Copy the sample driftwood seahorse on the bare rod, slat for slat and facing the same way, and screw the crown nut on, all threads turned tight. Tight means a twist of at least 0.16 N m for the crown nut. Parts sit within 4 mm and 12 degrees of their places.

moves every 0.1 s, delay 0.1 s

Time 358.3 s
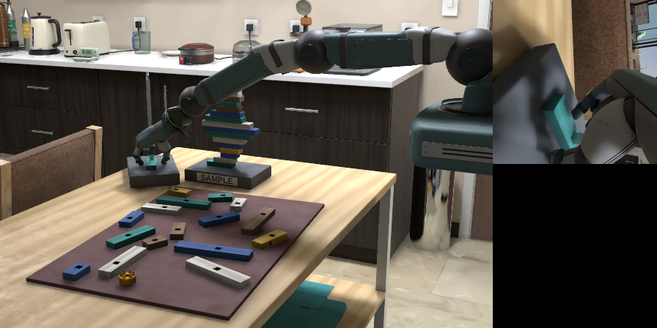C516 R434617676492583555401499487030t515514624i515576625m506544572e539538616

Rt501500501
R500498498t501501501
R503495491499500501500t501502501
R507491481498501501500t500503500
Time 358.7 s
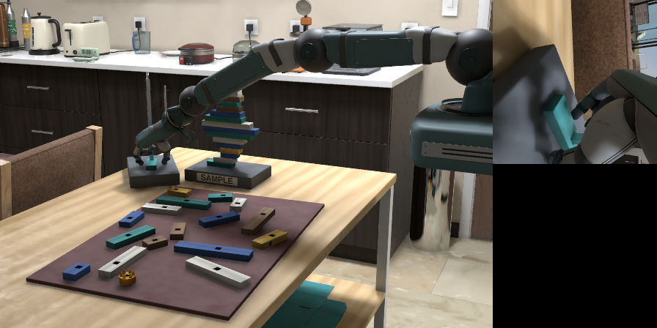C516 R435616675492584554401499487030t515514625i515576625m506543574e539537616

R515488472495503502500t500503500
R522488467491505502500
R529488462488508502500t500502500
R533489458486510503500
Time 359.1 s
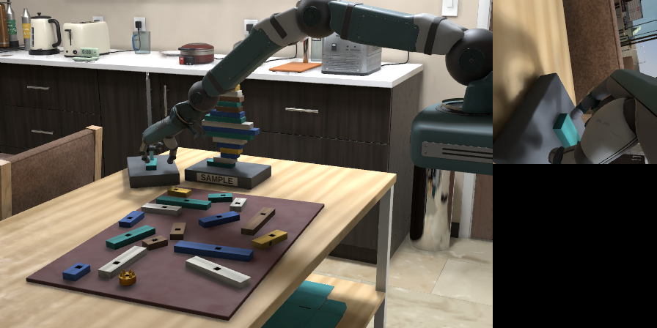C516 R442612663491588547400494493028t515517625i515576625m506543574e540517613

R537490457484512504500
R539492459483513503500
R540494459483514503500
R540496459483515503500
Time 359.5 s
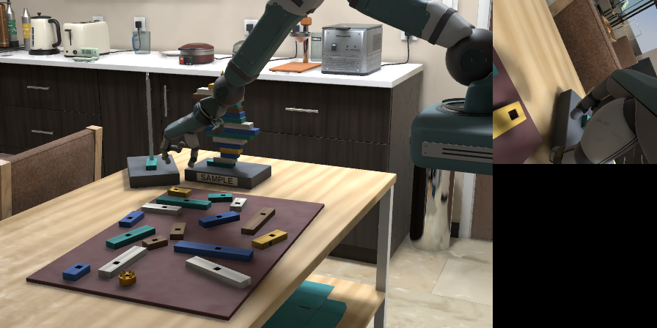C516 R461608641492597524402488516027t515518625i515576625m506543574e547493605

R541498460482515503500
R541500460482515502500
R541502461482515502500
R541505462483515502500
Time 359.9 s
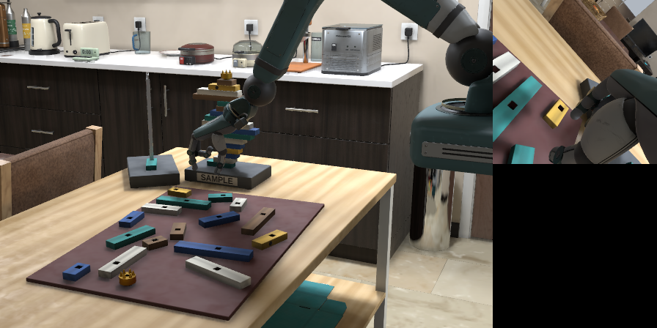C516 R477607625491600503408490537027t515518625i515576625m506543574e552484600

R537508466485514501500
R531512471487512501500
R522515479491508501500
R514517487494505500500
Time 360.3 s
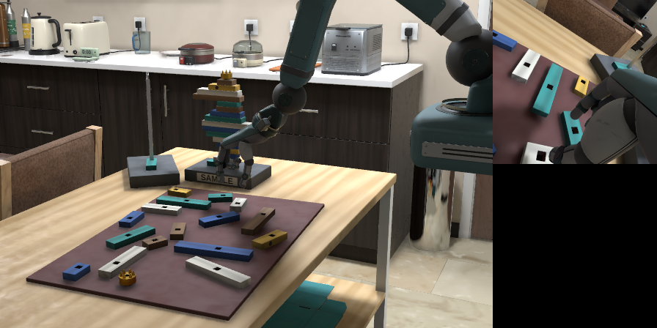C516 R492611611486598484417497556027t515518625i515576625m506543574e555479596

R506511494
R501504498
hold
hold
R498505497500499500500
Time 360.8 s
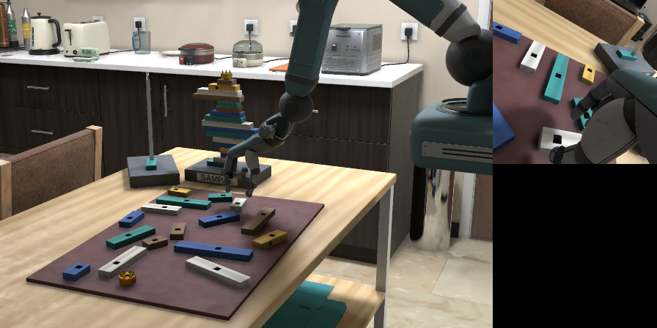C516 R494615609486597481419499558027t515518625i515576625m506543574e553481596

R497510494500498500500
R498513495
R500514498
R500512500
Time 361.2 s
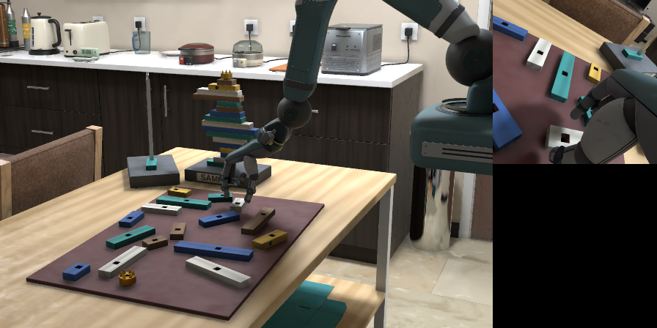C516 R494619607487597481418500557027t515518625i515576625m506543574e550484596

R500510500
R500506500
hold
hold
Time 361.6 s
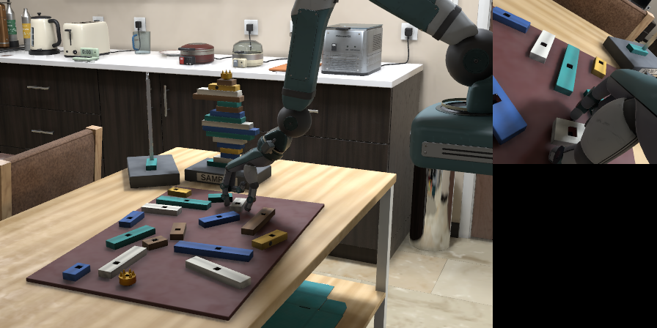C516 R494623607486597481418500557027t515518625i515576625m506543574e548488597

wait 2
Rt500505500i500495500
hold
Rt500505500i500495500
Rt500505500i500494500
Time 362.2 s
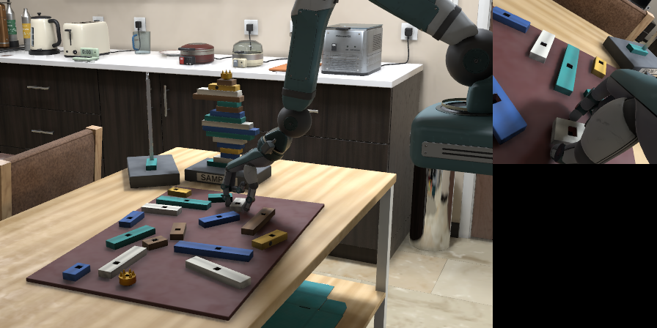C516 R494623607486597481418499557021t515522625i515572625m506543574e548488597

Rt500505500
Rt500505500i500494500
Rt499506500i500494500
Rt500506498i501494498
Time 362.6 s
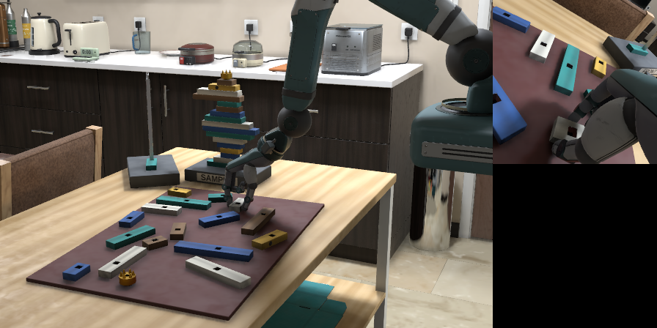C516 R494623607486597481418499557014t515526625i515567626m507543574e548488597

Rt501511497i502489497m500500497
Rt502516495i503484495
R500494500503494496500m500500497
R501483501509484488500t501516495i502484495m500500497
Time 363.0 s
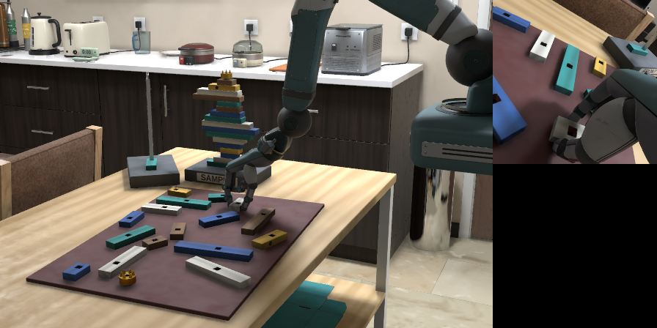C516 R494623607488598482417500556012t516527624i516566625m507543572e548488597

R502477502512475482500m500500497
R502477503513469480500m500500497
R503479503512466479500
R503482503510464479500m500500497
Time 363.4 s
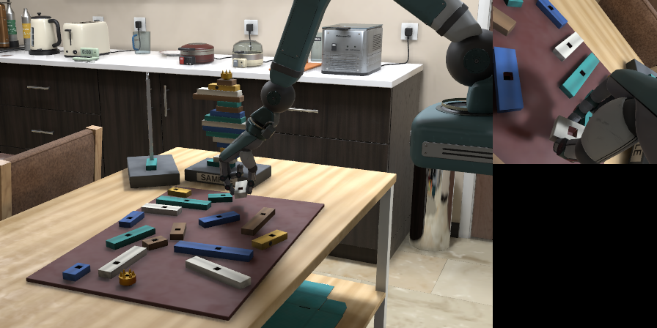C516 R496614609517599501404516521012t516528624i515566625m507544568e553480594

R504486503508463480500
R505489503506462480500
R505491503504462481500m500500497
R506494503502462482500
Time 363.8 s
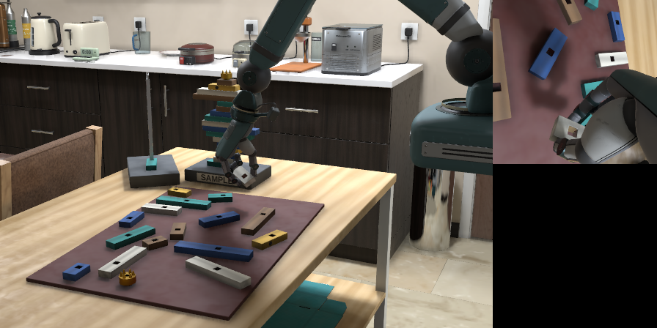C516 R499608611537588529415545472012t516528624i515566625m507544565e555478593

R507497503500461482500
R508498504497461483500m500501499
R508501505495461484500
R509503505493462485500
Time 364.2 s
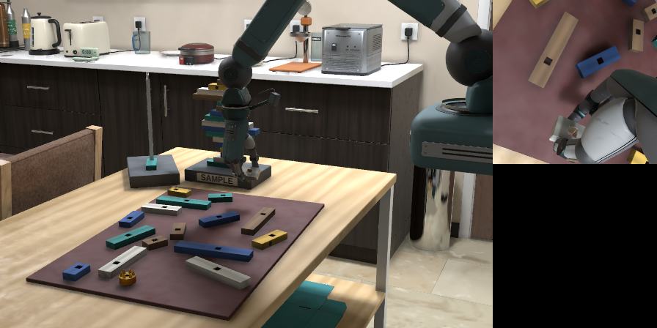C516 R502606614533579552465561429012t516528624i515566625m507544563e550483593

R509506506490462485500
R509508507487462485500
R509511507485463486500
R508513507482464487500
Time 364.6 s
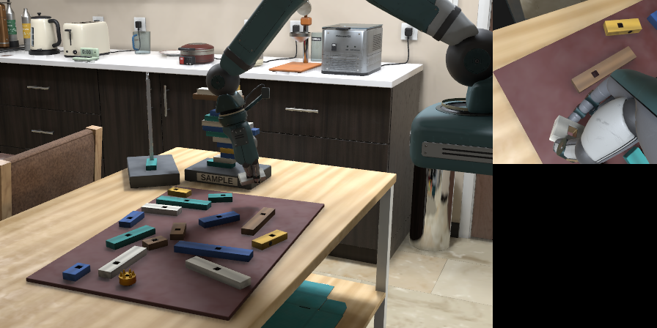C516 R505609617522582554517551416012t516528624i515566625m507545563e546488595

R508516508479465488500
R508520508477467489500
R507523508476471490500
R505523507478476492500
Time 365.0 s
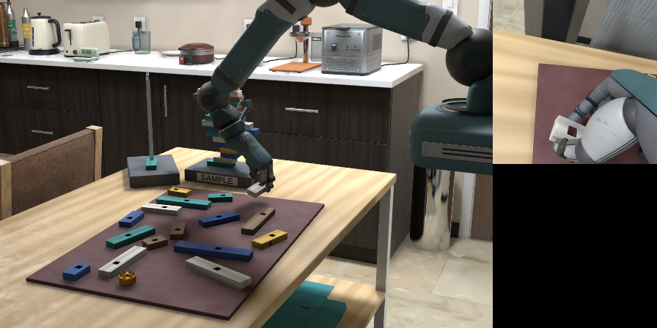C516 R509618620514594530570512429012t516528624i515566625m507545563e539504602

R503518504484484496500
R502508501493493499500
hold
R500500499
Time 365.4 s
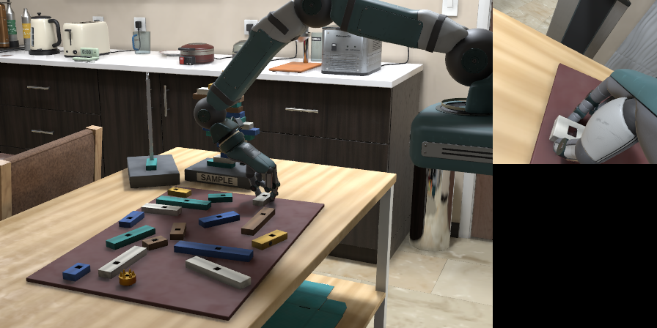C516 R510623621514597518580500439012t516528624i515566625m507545563e538511604

hold
R499500500500500500500t500508498i501492498
R500499500t501500500i500499500
Rt500498500i500502500
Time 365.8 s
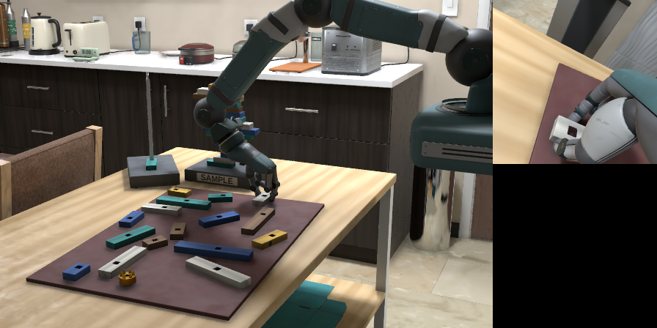C516 R510623621514597518580500439013t516527624i515566625m507545563e538511604

Rt500496500i500504500
Rt499494500i500507500m500499503
Rm500499506
Ri500503500
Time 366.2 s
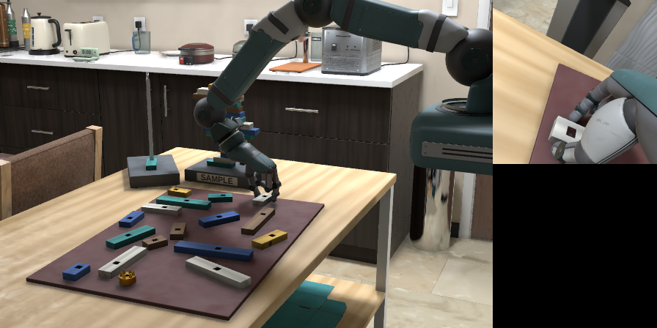C516 R510623621514597518580500439022t516521624i515573626m507544566e538511604

Rm500500506
Rm500500506
hold
R500494499503503501500
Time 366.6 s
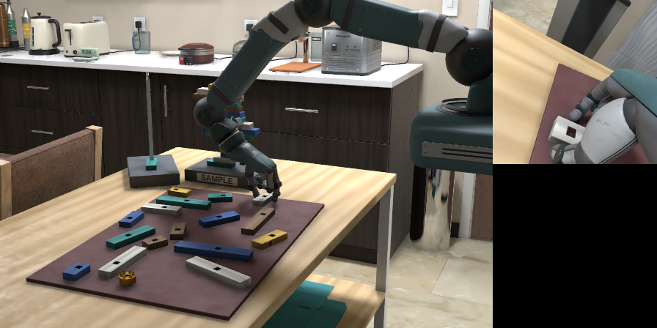C516 R510623621514597518580500439023t515520624i515574626m507543572e538511604

R500484498508507502500
R500479497514514505500
R500482497520523507500
R500488496522529509500m499500501
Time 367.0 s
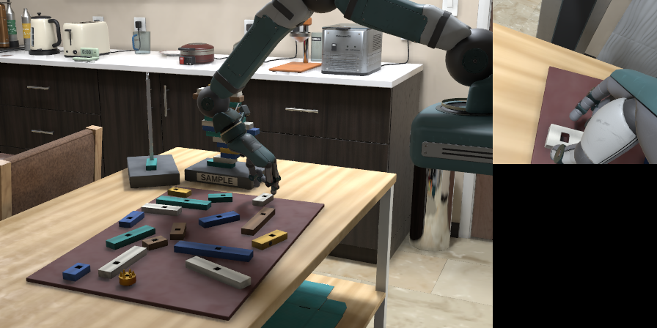C516 R510616620513593535564519425023t515520624i515574626m507543574e541500601

R499492496522531511500
R499495497519533512500
R499497499517534512500
R499498500515535513500
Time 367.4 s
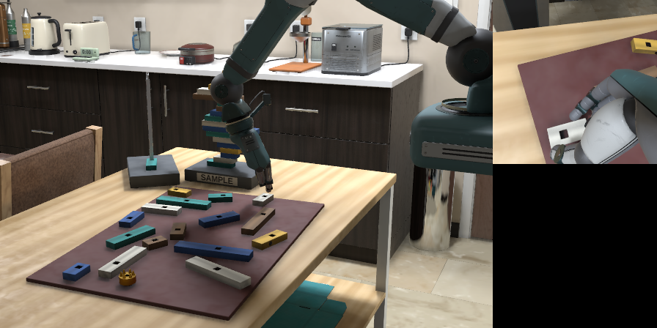C516 R510613619519583552524548415023t515520624i515574626m506543574e545492598

R499498500512536514500
R499499501510536514500
R499499501508536515500
R499499501506536516500
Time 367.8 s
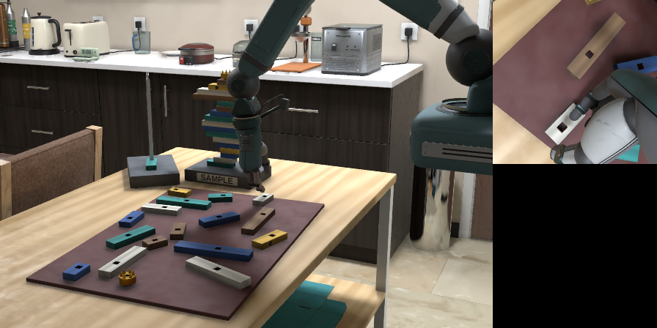C516 R509612619532580551461561431023t515520624i515574626m506543574e551483597

R499500501504536516500
R499500500502536516500
R500500500500536517500
R501500501499535518500
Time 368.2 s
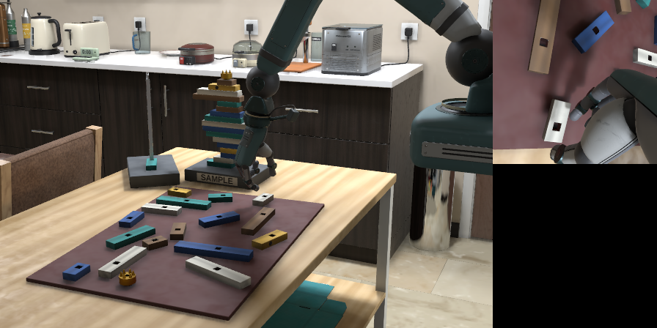C516 R509612619536585537422550462023t515520624i515574626m506543574e555479597

R501501501497535519500
R501502501495535520500
R502503501493534520500
R503503501492532521500
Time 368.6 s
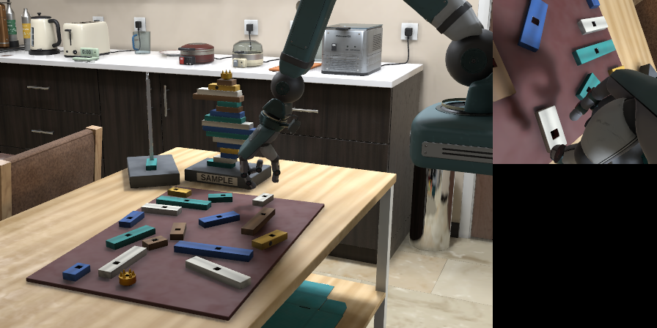C516 R509613618524596514403523508023t515520624i515574626m506543574e559476598

R504504501491531522500
R503504501492524518500
R501502501496512509500
R500501501
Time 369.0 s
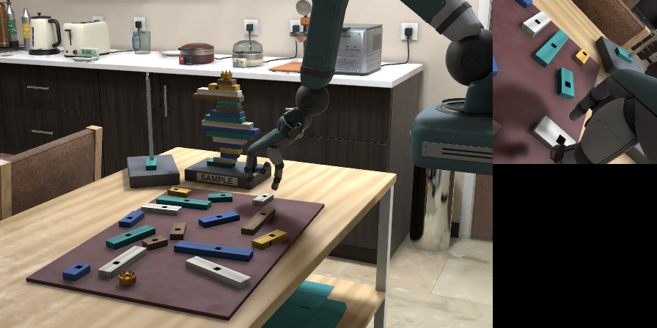C516 R509615618498600497411500545023t515520624i515574626m506543574e558477601

hold
hold
hold
R500508501500501500500
R499517501499501500500
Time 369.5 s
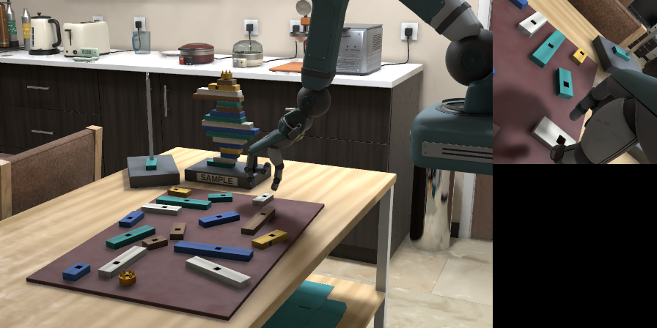C516 R509615618498600497411499545023t515520624i515574626m506543574e558478601

R499519501
R499516501
R501509500
hold
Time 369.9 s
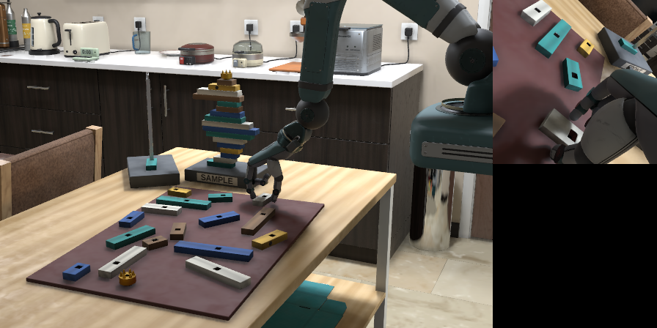C516 R509623618498600497411500546023t515520624i515574626m506543574e553484603

R500500500
hold
Rt500505500i500495500
hold
Ri500494500
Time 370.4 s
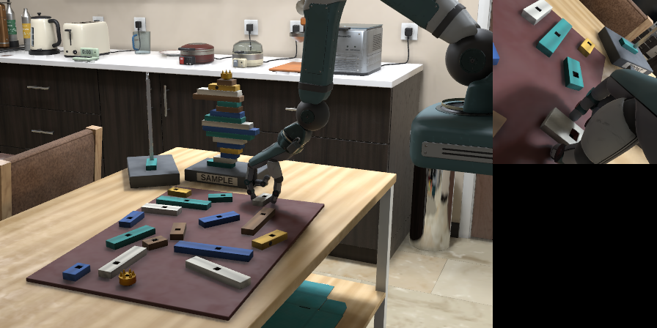C516 R509623618498600497411500546018t516523624i515570626m506543574e553484603

Rt500501500i500498500
Rt500505499i500494499m500500499
Rt500502500i500498500m501500500
Rt500504499i500494498m500500499
Rt500508498i501490497m500500497
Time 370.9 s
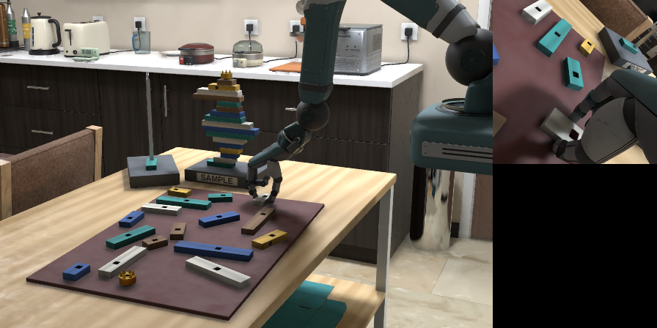C516 R509623618498600497411500546014t516526624i515567626m506543574e553484603

R500500500501498500500t500509498
R499500499507489497500m500500497
R499500497514478495500t501509498m500500497
R500500497518473495500m500500497
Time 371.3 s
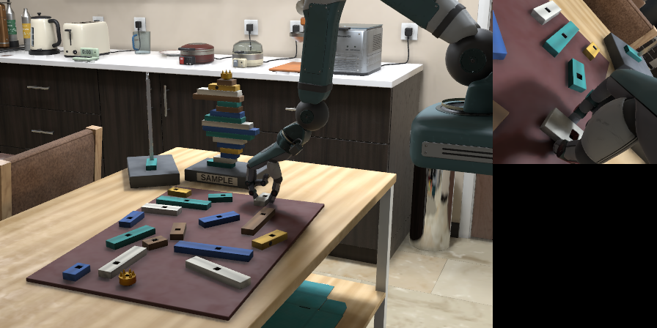C516 R509623618502600508405499530012t515527624i515565625m506543570e552484602

R501501496520473496500m500500497
R501501496521473498500
R502502495524472500500t500508498m500500497
R503503496528472504500
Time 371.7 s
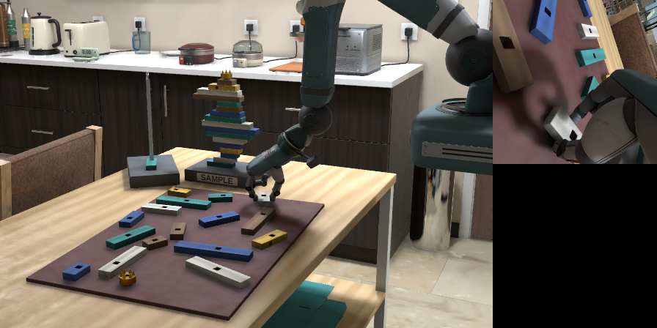C516 R509623618497594535400499494012t516527624i515565625m506543567e551485601

R503503496529475507500m500500497
R502502497519485505500
hold
R500500500501499500500i501493499m500501499
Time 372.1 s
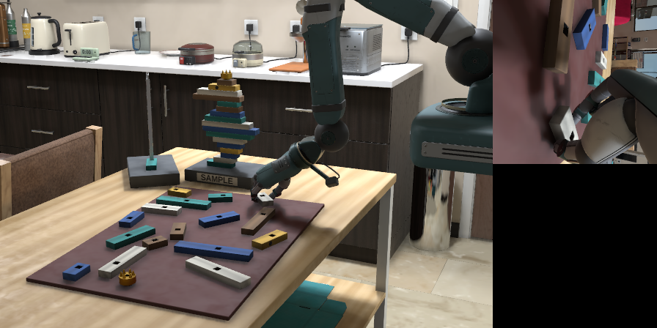C516 R509623618477577560406500465012t515527624i515565625m506543564e545492600

hold
Rt501507499m500501499
R499498501t501509498i501491497m500501500
R496490503t501515496i502484495
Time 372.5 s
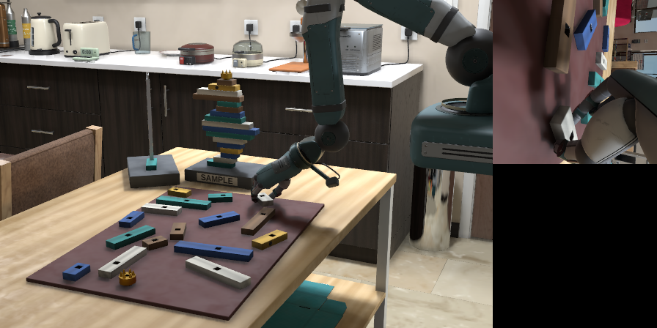C516 R509623618477577560407500464013t515527624i515565625m506545563e545492600

R491480507500501500500t502519495i503481494
R483472513t502520494
R474468518500502500500i503481494
R467465523500503500500
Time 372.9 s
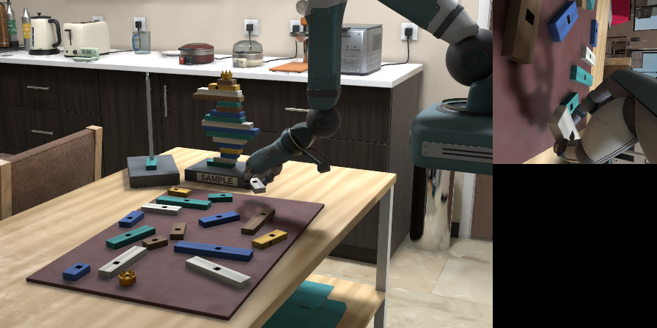C516 R502612623478577560406500466012t515528624i515565625m506545563e553482599

R463463527500503500500
R461463528500502500500
R461464528500502500500
R461464529500502500500
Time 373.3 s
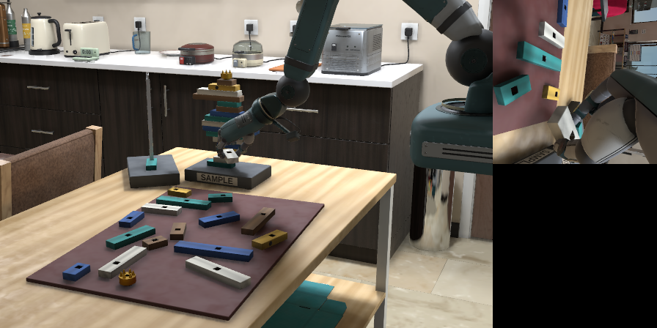C516 R487598633480577561405500469012t515528624i515565625m506545563e558476598

R460464529500502500500
R461464529500502501500
R462464529500502501500
R462464529500502500500
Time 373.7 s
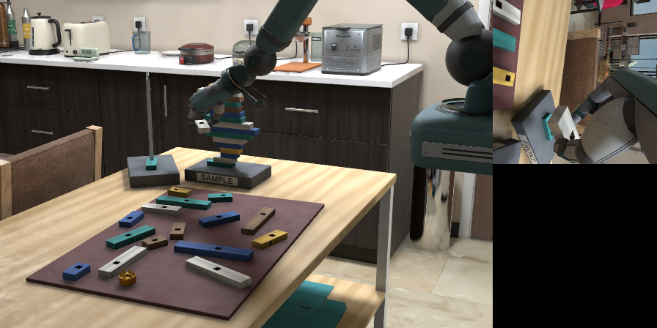C516 R470582646482577562404500472012t515528624i515565625m506545563e561475599

R462464529500502500500
R462463530
R464462530500502501500
R465461531500502501500
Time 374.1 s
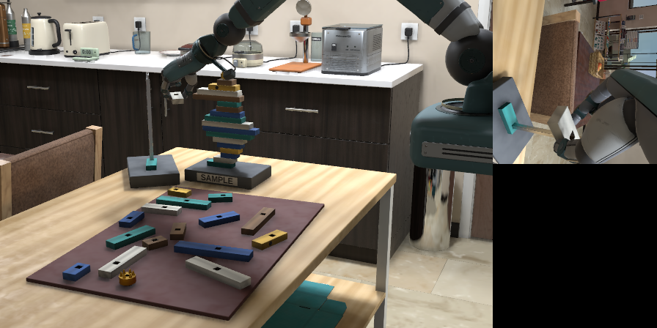C516 R451564660485577562403500476012t515528624i515565625m506545563e557480604

R466462531501502501500
R469466529
R473472526501501501500
R480487520500501501500
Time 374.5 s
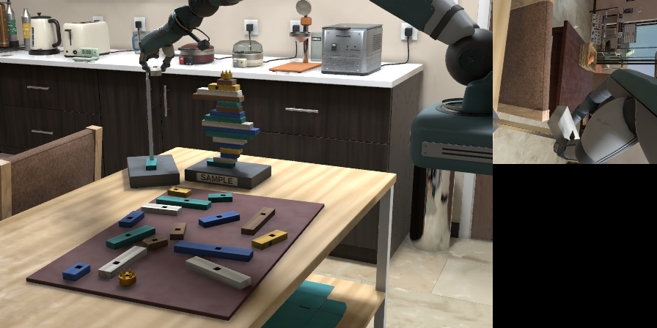C516 R438550673486577562402500478012t515528624i515565625m506545563e550492609

R487500514500501501500
R493503508
hold
R500500500
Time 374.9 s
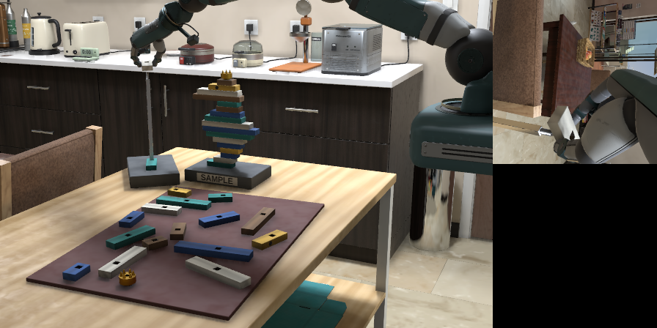C516 R434550677487577562402500479012t515528624i515565625m506545563e547499612

hold
R500500500500500500500
R499502501497502499500
R498504502494504498500
R498504502495503499500
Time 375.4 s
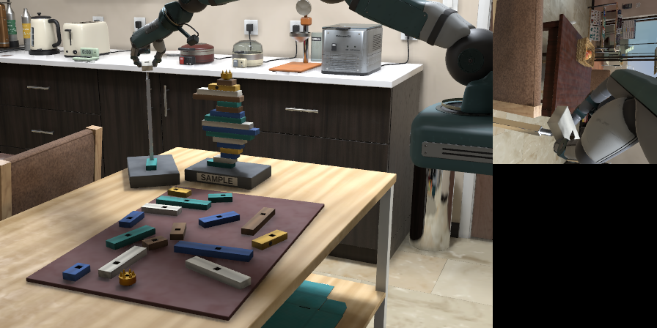C516 R434550677487578561402500480012t515528624i515565625m506545563e546500612

R499504501
R501506500
R501509500
R500512500
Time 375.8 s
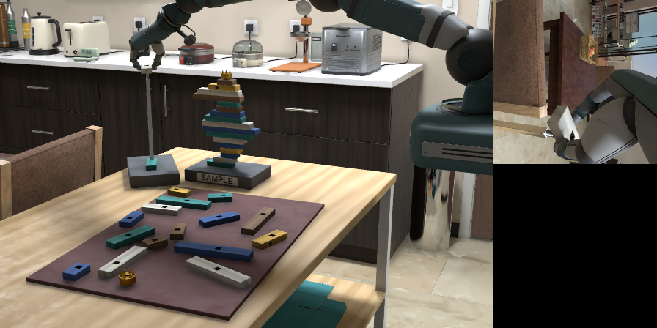C516 R434553677490581558401500483012t515528624i515565625m506545563e545503613

R500514500
R500514500
R500512500
R500507500500500500500
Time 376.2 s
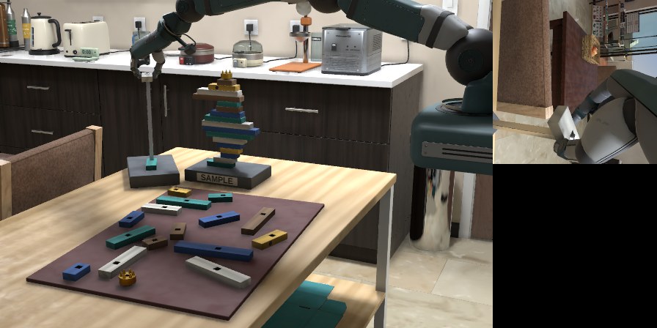C516 R434559677490581558401500483012t515528624i515565625m506545563e545504613

hold
hold
R499491501
R499478501
